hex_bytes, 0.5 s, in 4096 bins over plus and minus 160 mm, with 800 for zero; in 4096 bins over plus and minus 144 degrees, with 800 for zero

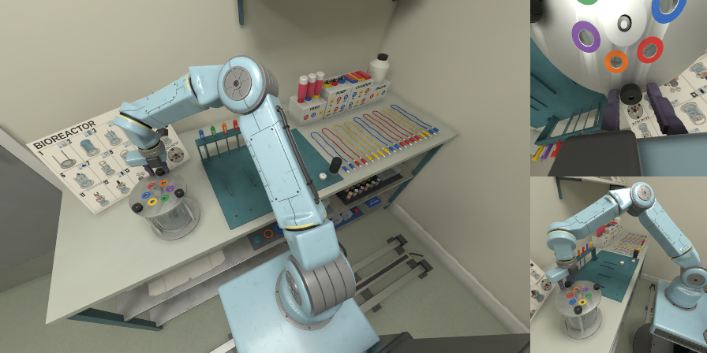R -331 521 450, 0 100 0, -97 0 -23, 36. Base. Camera 710, 0 78 63, 100 0 0

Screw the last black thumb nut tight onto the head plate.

7F882B8038007FF7C0FF2800800800
